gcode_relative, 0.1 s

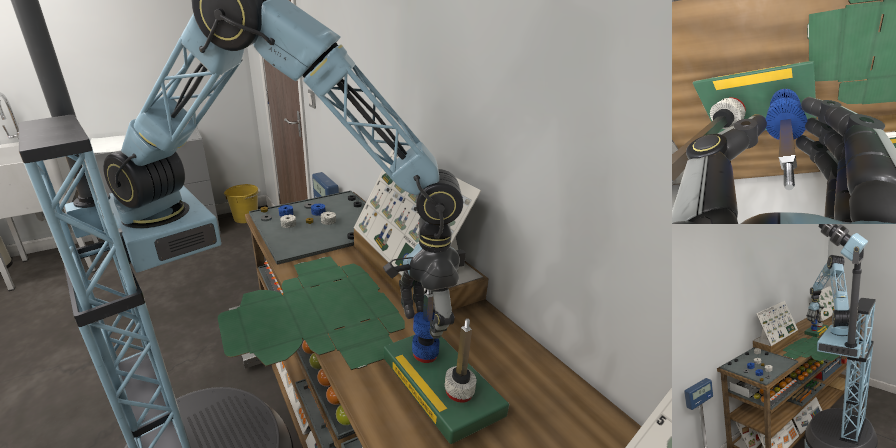R 451 -564 150, 0 1 -100, 37 93 0, 52, tips 0 -36 176, 30 31 177, 0 40 179, -30 30 177. Base. Camera -86 -1053 740, 48 75 -45, 83 -56 -5

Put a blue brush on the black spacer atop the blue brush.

G91 G1 X-0.1 Y0.0 Z-5.0 A0.0 B0.0 C0.0 S36.9
